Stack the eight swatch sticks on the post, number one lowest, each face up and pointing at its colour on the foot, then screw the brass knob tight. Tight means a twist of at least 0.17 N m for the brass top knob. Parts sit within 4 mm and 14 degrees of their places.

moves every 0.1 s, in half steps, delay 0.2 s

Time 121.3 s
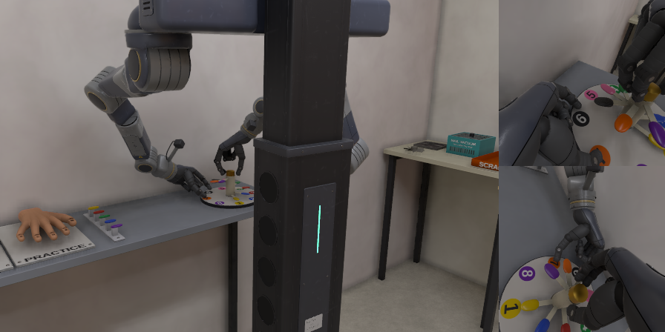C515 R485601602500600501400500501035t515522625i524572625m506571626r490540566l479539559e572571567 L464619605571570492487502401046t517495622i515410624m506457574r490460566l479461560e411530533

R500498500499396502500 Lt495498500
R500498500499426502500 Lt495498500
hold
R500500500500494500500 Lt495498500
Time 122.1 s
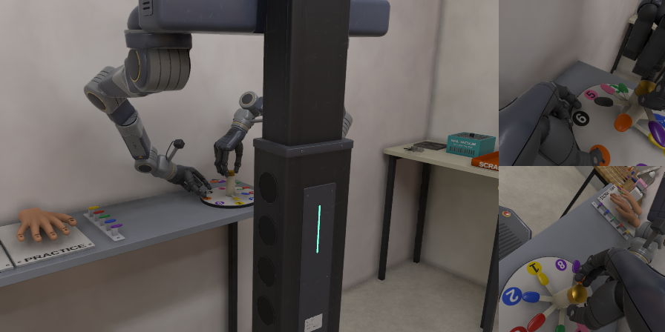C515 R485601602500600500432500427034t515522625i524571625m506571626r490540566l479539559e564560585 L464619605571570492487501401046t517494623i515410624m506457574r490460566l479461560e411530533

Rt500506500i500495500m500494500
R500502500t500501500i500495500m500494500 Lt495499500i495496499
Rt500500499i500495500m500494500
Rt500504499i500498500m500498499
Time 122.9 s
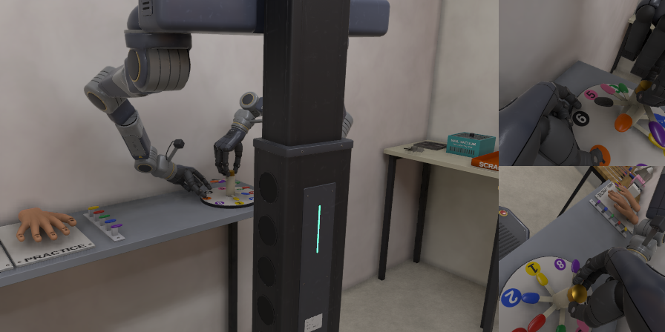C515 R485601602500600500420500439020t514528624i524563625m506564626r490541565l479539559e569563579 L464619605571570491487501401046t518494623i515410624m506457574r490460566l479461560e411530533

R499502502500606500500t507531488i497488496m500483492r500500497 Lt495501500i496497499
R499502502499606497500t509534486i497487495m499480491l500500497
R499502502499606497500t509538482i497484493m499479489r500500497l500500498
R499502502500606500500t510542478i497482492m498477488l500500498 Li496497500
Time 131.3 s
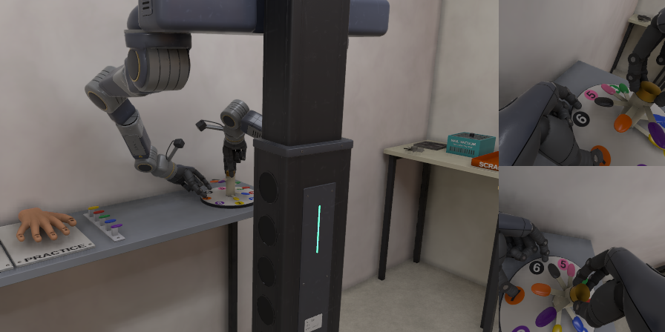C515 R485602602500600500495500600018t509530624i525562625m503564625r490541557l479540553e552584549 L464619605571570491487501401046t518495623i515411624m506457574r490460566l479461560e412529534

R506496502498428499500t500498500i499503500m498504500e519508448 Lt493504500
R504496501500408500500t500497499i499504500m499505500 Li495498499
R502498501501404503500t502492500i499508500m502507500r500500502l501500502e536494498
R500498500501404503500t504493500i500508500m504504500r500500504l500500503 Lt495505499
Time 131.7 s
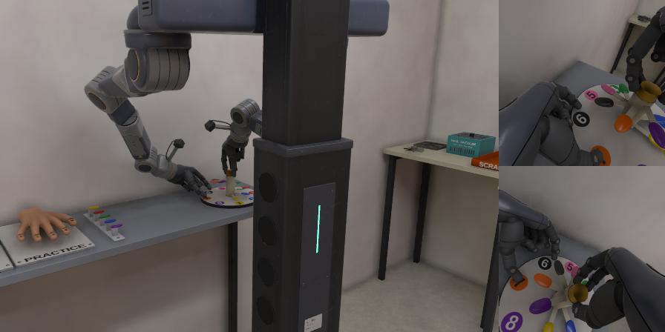C515 R485601602501600500453501588025t509527624i524566625m500567625r490541558l478540553e555585541 L464619605571570491487501401046t517495624i515411624m506457574r490460566l479461560e412529534

R500500500500408500500t505496501i500505501r500499503l500500503 Li496498499
R498498499499438502500i500500501m503500501r500500502l500500503 Lt495505499
R498498499m502500500r500500502 Lt494505499
Rt501501500m502500500r500500502 Li496497500
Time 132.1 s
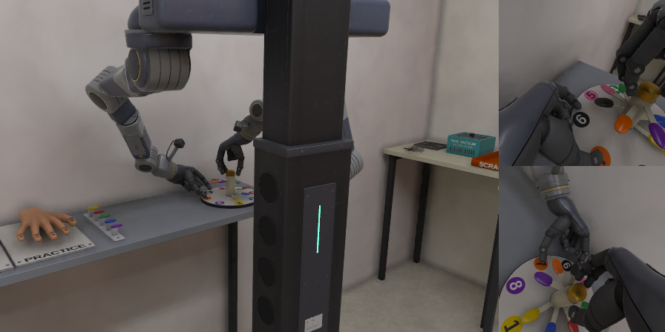C515 R485601603501600500411501545036t514521624i524573626m504571625r490540562l478540557e566580551 L465619606571570491487501401047t517496623i515412623m506457574r490460566l479461560e412529534

Rr500500502l500500502 Lt495504500
Rr500500502 Lt495503500i496497500
Rr500500502l501500501
Rt500505500i500493499m500496500r500500502
R500502500 Lt495503500i496497500
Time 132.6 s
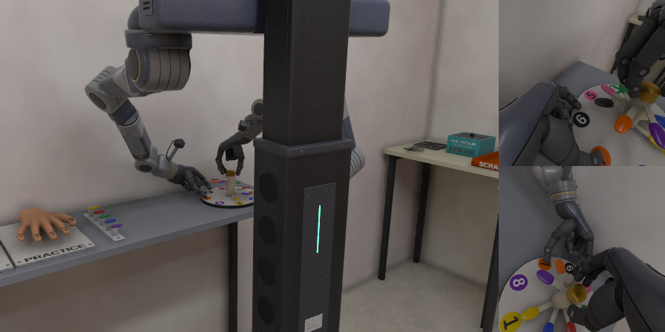C515 R485601603500600500410500544035t515522624i523571626m506571625r490541565l478539559e566580551 L465619606571570491487501401047t517495623i515411624m506457574r490460566l479461560e412529534

R501504498m500496500
Rt500504500i500496500m500496500
R500500500t500504500i500501500m500496500 Lt494503499i496496499
Rm500496500
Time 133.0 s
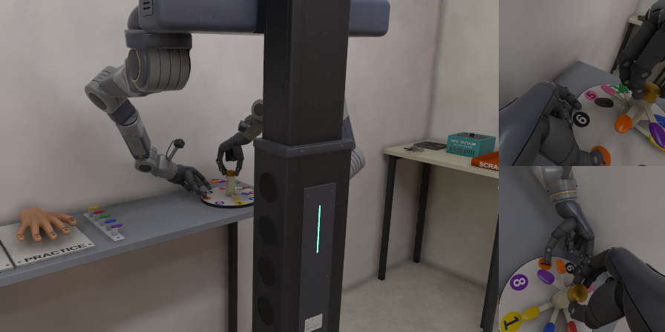C515 R485601602500600500410500544024t515527624i524565625m506566625r490541566l479540559e566580551 L464619606571570492487501401046t517495624i515411624m506457574r490460566l479461560e412530534

R500500500500516500500t501506498i500497499m500498499
R498500499501554498500t502522493i499488497m500491496r500500498l500500498
R498500499501584498500t503527490i498485496m500488495r500500497
R498500499500596500500t505528490m500488495l500500497 Lt495502500
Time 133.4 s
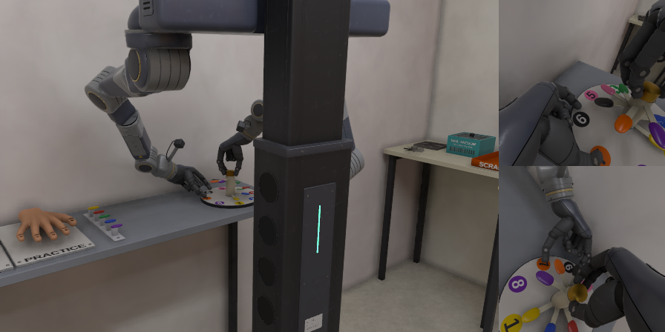C515 R485601602501600500424501565021t512529624i524564625m506565625r490541565l479540558e563582546 L465619606571570492487501401047t517495623i515411624m506457574r490460566l479461560e412530534

R500500500500598500500t508531487i497486495m499486493r500500497
R502500501501596498500t513534485i497486495m499483492r500500497l501501498 Lt495502500
R503498502501578498500t518537483i497484494m498479490l501501498
R503496502502542501500t519538481i497483493m498478489r499500497l500501498
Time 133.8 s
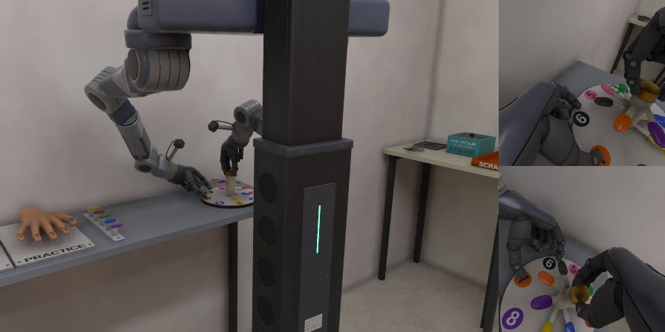C515 R485602602500600499477501597017t505532622i524561624m507566625r491540562l479540556e553585544 L464619605571570491487501401046t517495623i515410624m506457574r490460566l479461560e412530534

R503496502500514500500t521538481l500500498 Li496497500
Rt523538480r500501497l500500498
hold
R503496502500504500500t525538480m499477489r500501498l500501498
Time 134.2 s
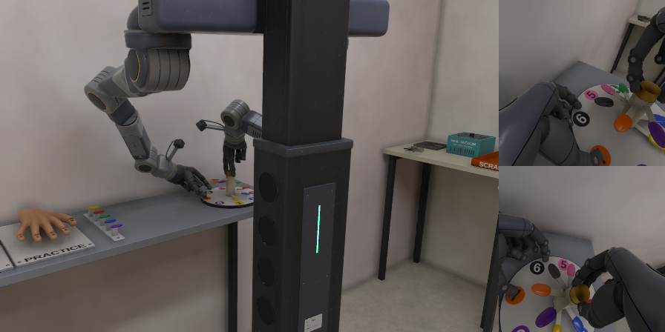C515 R484602602500600500494500600015t503533622i525559624m506566625r490541558l479541553e552584548 L464619605571570492487502401046t518495623i515411624m506457574r490460566l479461560e411530534

hold
R503496502500506500500t526538479r499501498
R502496501498506499500i495483492m501479489
R502496501498506499500e501494523 Li496497499
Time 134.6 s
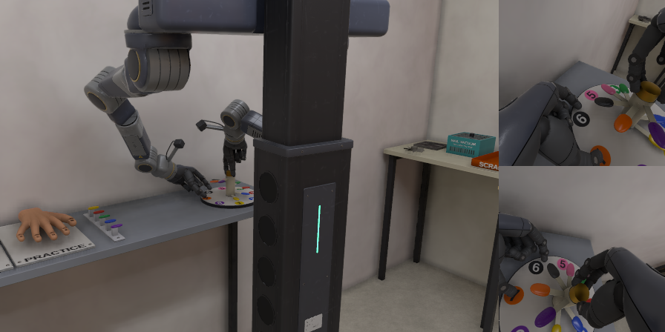C515 R485602602500600500497500600014t504533622i526560624m504564625r490542556l478542552e552584548 L464619605571570492487501401046t517495623i515411624m506457574r490460566l479461560e411530533

R502498501500508500500i494481491r500501500l500500499
hold
R499496502499506502500 Lt495501500
R499496502497508501500
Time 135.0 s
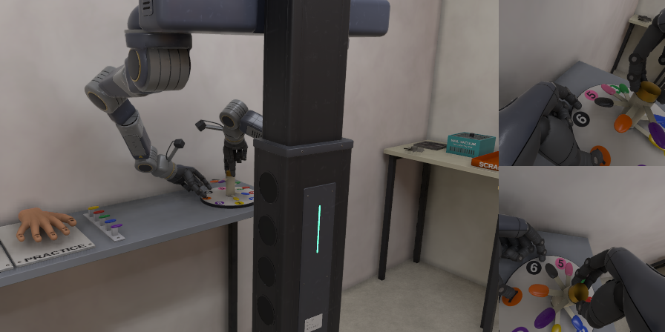C515 R485602602500600501500499600015t505533622i525561625m506564625r490543556l478542551e552584550 L464619605571570492487501401046t517495623i515411624m506457574r490460566l479461560e412530534

hold
R500498500500506500500 Lt494502500
R500496500500508500500
R500496500500508500500
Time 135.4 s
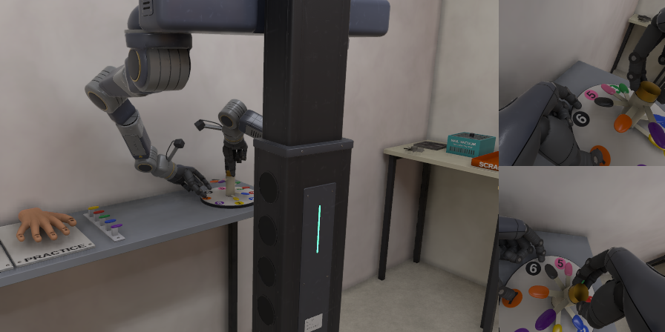C515 R485602602500600500503500600015t504533622i524561625m506564625r490543556l478542551e551583551 L464619605571570491487501401046t517495623i515410624m506457574r490460566l479461560e412529534

R500498500500508500500
R500496500498508499500
R502496501497508501500
R502498501499508502500 Lt494503499
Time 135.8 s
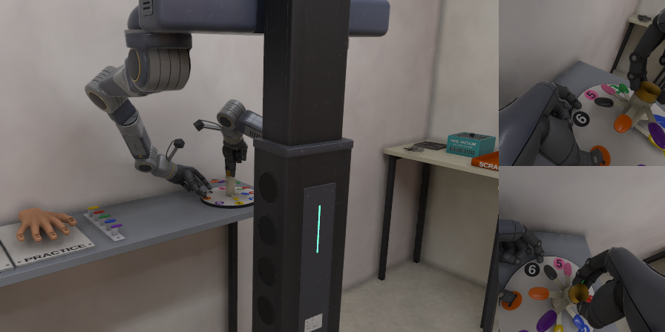C515 R485602602500600500506500600015t504533622i524561625m506564625r490543556l478542551e551583552 L464619605571570491487501401046t517495623i515410624m506457574r490460566l479461560e412529534

R502498501500508500500
R500496500498508499500 Lt494503500
R502496501498508499500 Lt495503500
hold
